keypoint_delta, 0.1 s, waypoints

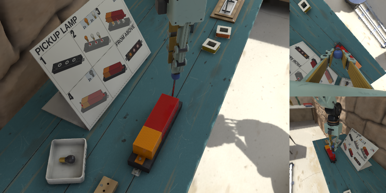R 89 596 671, 0 100 0, 23 0 -97, 32. Camera 801, 0 75 67, 100 0 0

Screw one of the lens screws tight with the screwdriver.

R501496500499501491500501509
